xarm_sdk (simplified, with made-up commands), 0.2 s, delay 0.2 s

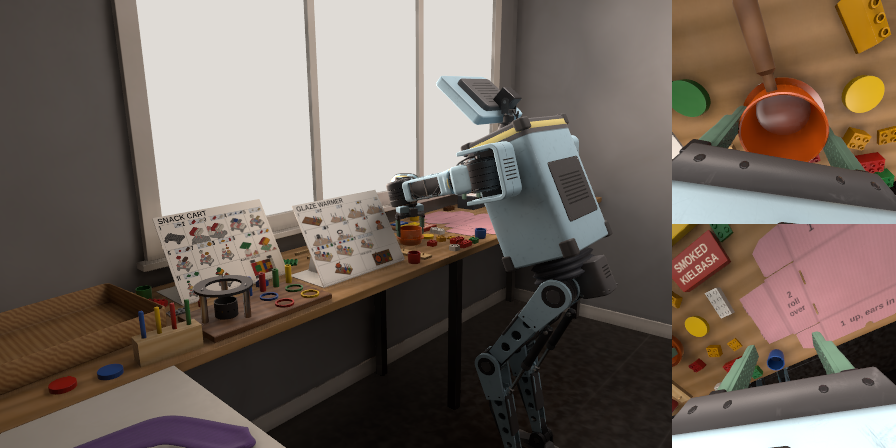R 449 -350 170, 0 0 -100, -28 -96 0, 76. L 543 -9 50, 0 -1 -100, -46 -89 1, 98. Base. Camera -757 1696 584, 70 -68 -22, -70 -71 -4
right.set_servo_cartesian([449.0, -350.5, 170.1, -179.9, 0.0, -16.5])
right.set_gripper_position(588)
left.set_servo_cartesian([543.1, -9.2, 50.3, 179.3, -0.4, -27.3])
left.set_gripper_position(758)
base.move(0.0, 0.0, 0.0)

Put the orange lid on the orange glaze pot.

left.set_servo_cartesian([543.7, -8.8, 91.6, 179.3, -0.2, -25.8])
left.set_gripper_position(712)
base.move(0.0, -0.1, 0.0)
